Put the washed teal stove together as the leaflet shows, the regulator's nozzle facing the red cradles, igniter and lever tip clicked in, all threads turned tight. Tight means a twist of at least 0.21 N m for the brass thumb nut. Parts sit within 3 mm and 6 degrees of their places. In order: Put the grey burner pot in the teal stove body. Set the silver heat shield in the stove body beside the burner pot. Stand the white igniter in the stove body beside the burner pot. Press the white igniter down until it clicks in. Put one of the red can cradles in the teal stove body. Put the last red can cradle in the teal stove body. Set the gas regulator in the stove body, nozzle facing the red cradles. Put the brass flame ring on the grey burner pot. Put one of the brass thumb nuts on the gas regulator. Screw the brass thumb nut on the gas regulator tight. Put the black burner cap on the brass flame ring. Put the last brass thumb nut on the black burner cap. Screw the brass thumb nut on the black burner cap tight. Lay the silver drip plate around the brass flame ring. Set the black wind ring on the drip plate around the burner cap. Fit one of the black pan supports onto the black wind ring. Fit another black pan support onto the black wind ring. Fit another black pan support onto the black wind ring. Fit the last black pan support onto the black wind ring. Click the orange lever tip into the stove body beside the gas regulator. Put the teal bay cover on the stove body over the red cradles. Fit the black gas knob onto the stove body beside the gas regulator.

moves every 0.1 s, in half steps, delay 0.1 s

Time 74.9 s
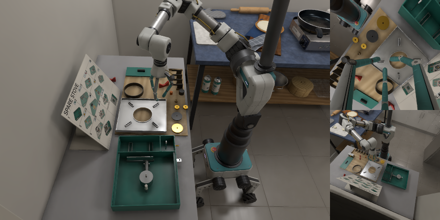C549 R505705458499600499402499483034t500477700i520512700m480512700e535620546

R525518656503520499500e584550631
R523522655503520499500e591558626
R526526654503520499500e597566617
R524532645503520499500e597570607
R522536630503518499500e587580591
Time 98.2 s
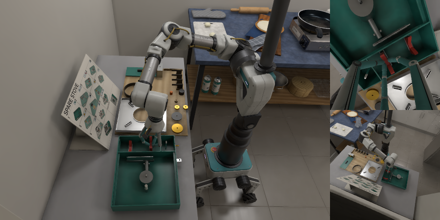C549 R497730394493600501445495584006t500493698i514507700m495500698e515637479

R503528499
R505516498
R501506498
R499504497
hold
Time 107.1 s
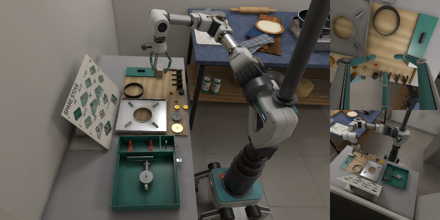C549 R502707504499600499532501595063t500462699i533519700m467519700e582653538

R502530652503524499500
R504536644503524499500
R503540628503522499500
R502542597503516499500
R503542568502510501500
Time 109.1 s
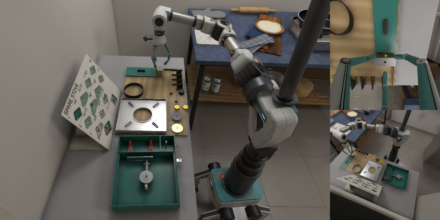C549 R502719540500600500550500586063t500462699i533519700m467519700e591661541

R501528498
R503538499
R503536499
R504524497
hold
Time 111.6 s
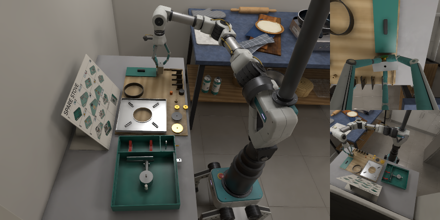C549 R502719540500600500550500586030t500482696i515502696m474517700e591661541

R502484486t500506499i489504498m522483493
R504468469
R504450436501502498500
R508444400t500505499i490505499m521485493
R510446369t500504499i492506499m519486494
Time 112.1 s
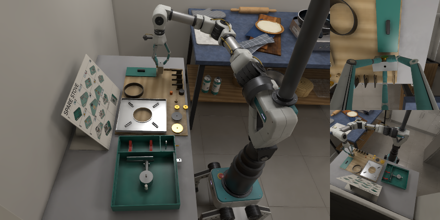C549 R502715536500600500550500586030t500482697i514503696m473515700e590661541

R512452350t500503499i493507499m518486494
R514458342499500497500t500502499i494507499m517487494
R513462340499502497500t500501500i495507500m517489495e455466483
R513468340i497501499m519492495e450460478
R514472342499502497500t500504499i494499498m522490494e445454476
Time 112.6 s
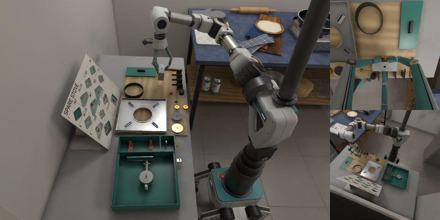C549 R504707508501600501551499586031t500481697i514505697m471514700e584656539

R514474342t500504499i494500498m520489494
R513476340t500503499i493503499m517488495
R512478337497502496500i493505499m515488495
R513480338
R513482340t500502499i494505499e419454443
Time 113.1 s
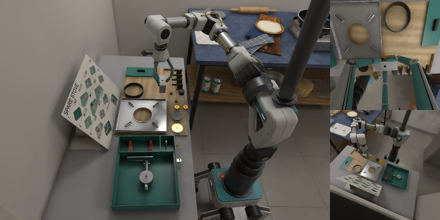C549 R506702476502600501552498585031t500480697i515503697m473515700e570646532

R514484341t500503499e419452437
R514486342499500497500t500504499i493504499m517488495e417448427
R512488341t500506498i490503497m520486493e416452420
R513492340499502497500t500507498i489502497m521486493e415454408
R512494337t500506498
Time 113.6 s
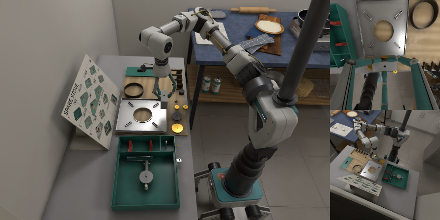C549 R508699441504600501552497585030t500481697i514503696m472514700e549633514

R513498338t500507499i489503498m523485493
R513502338498502499500
R513508344t500507498e432476387
R512514355t500505498i491504498m521486493
R511522379498500499500t500502499i494506499m518487494
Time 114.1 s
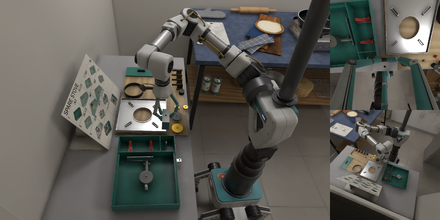C549 R510700409505600501554496584030t500482697i514504696m472515700e533627490

R509530411t500501500i495506500m516488495
R506528445m517488495
R505516471t500504499i494500498m522491494
R503506488m521491494
Ri494501498
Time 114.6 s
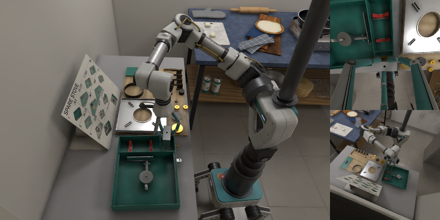C549 R511705395506600500554496584031t500480697i515503697m472515700e528627481

Rt500503499i493504499m517488495
hold
Ri492504499m517487495
hold
Rt500505499i491503498m519487494
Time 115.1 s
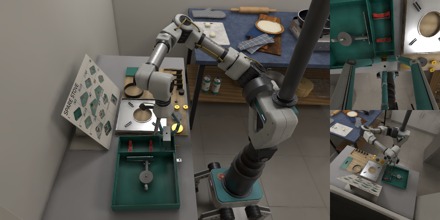C549 R511706394506600500554497584031t500480697i515503697m472515700e528628481

R503498499
hold
Rt500504499i492504498m518487494
Rt500503499i493505499
Ri494505499m517488495
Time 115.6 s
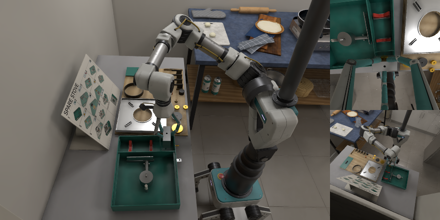C549 R511706395506600500554497584031t500480697i514504696m472514700e528628481

hold
R503498499t500505498i492504498m519488494
R503508499m520487494
R504518500i491503498m521487493
R503518499t500507498i489502497m524485492
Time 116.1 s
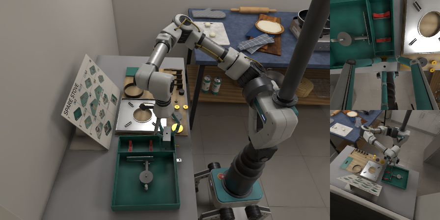C549 R511707395506600500554497584031t500481697i514504696m471514700e527628481

Rt500508498i488501497m525484492
hold
R504500497
Ri488502497
hold
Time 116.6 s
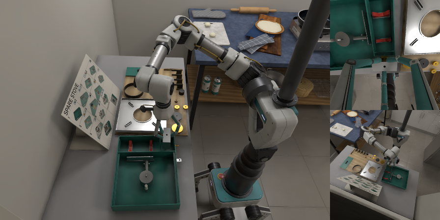C549 R511709395506600500554497584030t500481697i514504696m471514700e527629481

hold
R503516499t500507499i489503498m524485492
R503538499
R503558499
R503564499t500505498i491504498m521486493e488532501
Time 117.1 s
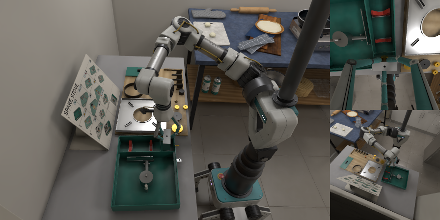C549 R511713395506600500554497584030t500481697i514504696m471514700e527630481

R504558497t500503499i493506499m519487494e490524497
R504548497t500501500i495507500m517488495
R504530497
Rt500503499i493505499m518488494
Ri494506499m517488494
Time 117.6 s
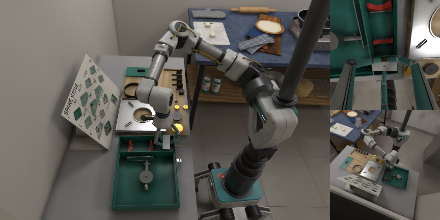C549 R511723395506600500554497584032t500480698i514505697m471514700e525635480

R503498499
R503498499501502498500
Rt500504499i492504498m519486494
Rt500505499i490503498m521486493
R504496497500500500500m522485493
hold
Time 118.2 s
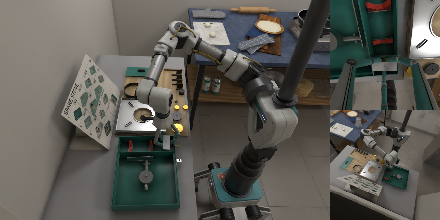C549 R511724395506600500554497584031t500481697i514504696m471514700e524635480

R504498497t500504499i493502499m516489495
R505498498t500501500i498501500m505496499
R505496498t500499500i501500500m499500500
R507494499t500499500i501501500m499500500
R507492499t500498500i501503500m498501500
R507490499t500498500i501503500m498501500
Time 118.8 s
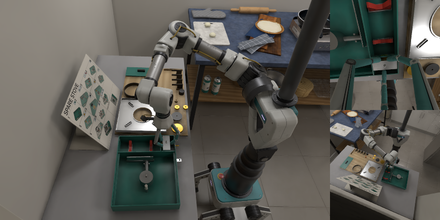C549 R512723395506600500554497584035t500479697i517504697m470514700e525635480

Rt500493500i506506500m496503499
Rt500491501i512512501m497503499
R501496498t500492501i511510502m500502499
R501496498t500495501i506506502m503500500
Rt500497501m504499500
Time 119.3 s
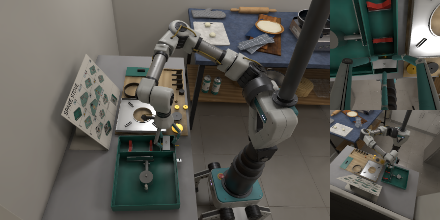C549 R512723395506600500554497584055t500468699i529516699m468518699e525635480

hold
hold
R507474508
R516454523499498502500t500497500i503502500m498502500
R535448557500498504500t500492500i507504500m493505500
R554464590500496504500t500492500
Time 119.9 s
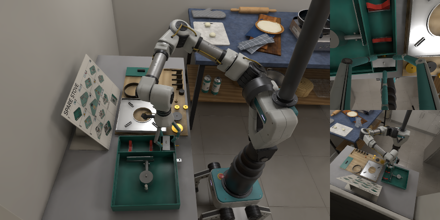C549 R513718397506600500554497584059t500464699i531518699m469518700e527632485

R566496616501494507500e566506616
R570524622499494506500e575522629
R566548612500494504500
R557564594501496503500
R541568566503496504500
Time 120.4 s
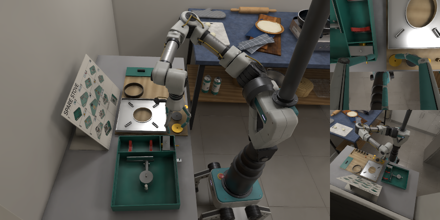C549 R524719417501600499551500586071t500458699i536521699m464521699e538634504

R526562539
R515540516
R506522505
hold
R503500499
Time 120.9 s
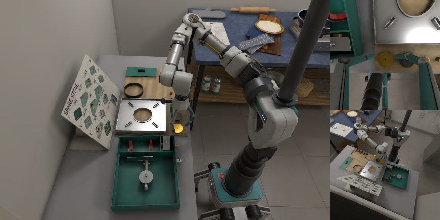C549 R529730426500600500550500587071t500458699i536521699m464521699e543641512

hold
hold
R503514499
R503528499
R503540499
R503536499498500499500e499516502
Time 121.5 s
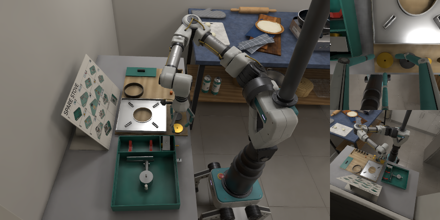C549 R529733426500600500550500587071t500458699i536521699m464521699e542642512

R504524497
hold
R504504497500500500500
Rt500503500i498499500m502498500
Rt500505500i496498500m504497500
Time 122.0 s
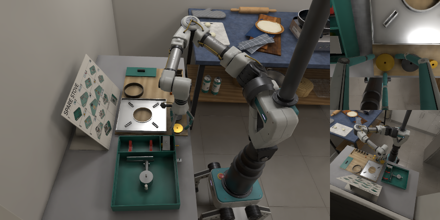C549 R529738426500600500550500587071t500458699i536521699m464521699e542643511

Rt500505500m504497500
Rt500505500i496498500m504498500
Rt500505500i496498500m505498500
Rt500505500i496498500m505498500
Rt500505500i496498500m504497500
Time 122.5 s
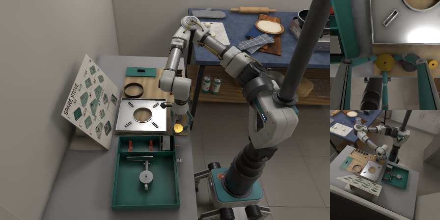C549 R529738426501600500550500587056t500466699i530518699m470517700e542643511

Rt500499500i496498500m500499500
Rt500502499m503498499
R501498498t500508498i491494498m510494497
Rt500514497i485491496m517491496
Rt500515497i483490495m518490495
hold
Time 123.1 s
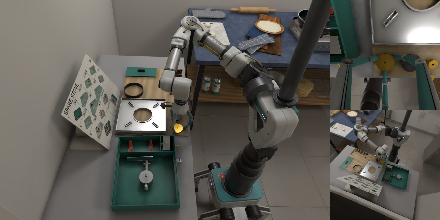C549 R529738426501600500550500587051t500469699i528517699m473517699e542643511

R503492499t500513497i483489495
R503486499
R501476498
R501468498
R501462498
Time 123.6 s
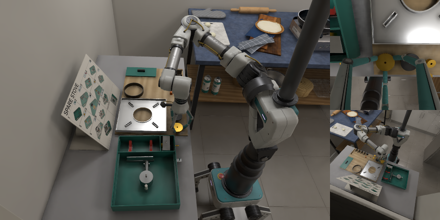C549 R529736426500600500550500587051t500469699i528516699m473517699e542643511

R504460497
R504470497
hold
hold
hold
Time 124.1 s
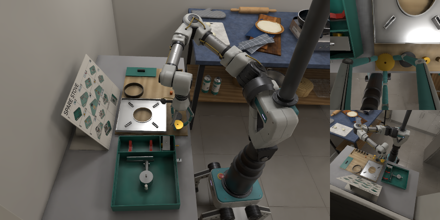C549 R529730426500600500550500587051t500469699i528516699m473517699e543641512

hold
R495472487
R486448469
R469428434e468460447
R456426403500498500500e449452416
R443434377e436452387
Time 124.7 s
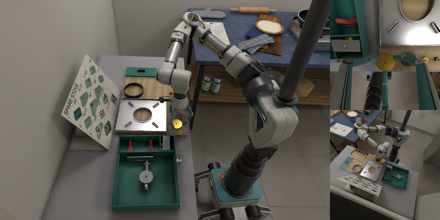C549 R526723421501600500550500587051t500469699i528516699m473517699e541638509

R437446363e433462372
R434456355500498500500e435472367
R433464353499498502500e441482363
R431474352e449490362
R429480353499498502500
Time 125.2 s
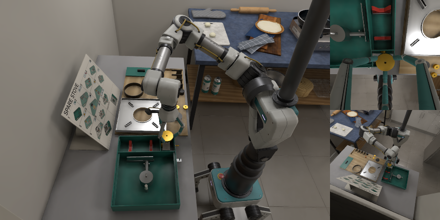C549 R511713390501600501548499588051t500469699i528516699m473517699e526629477

R431488354499498502500
R432494354499496502500
R436502361
R442510372
R454520398
